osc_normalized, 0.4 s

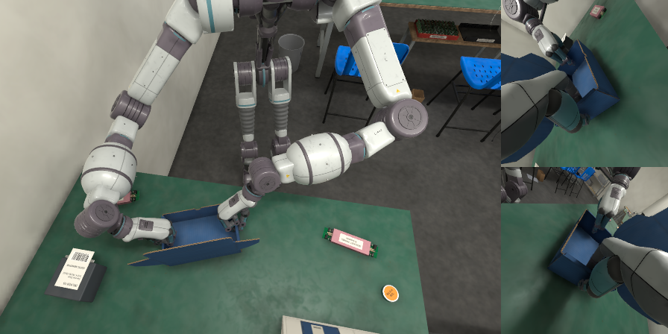R 635 -464 49, 20 0 -98, 4 100 0, 0, tips 22 48 152, 25 72 153, 9 56 77. L 621 -218 46, 37 5 -93, -13 99 0, 0, tips 20 -46 151, 25 -70 153, 9 -56 77. Base. Camera 897 -195 930, -50 6 -86, 15 99 -2

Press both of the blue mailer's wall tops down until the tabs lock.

[0.002, -0.003, -0.032, 0.000, 0.000, 0.000, 1.00, -0.004, -0.021, 0.010, -0.001, 0.023, 0.011, 0.000, 0.000, 0.000, 0.000, 0.002, -0.034, 0.000, 0.000, 0.000, 1.00, -0.012, 0.026, 0.009, -0.001, -0.017, 0.007, 0.000, 0.000, 0.000, 0.000, 0.000, 0.000]
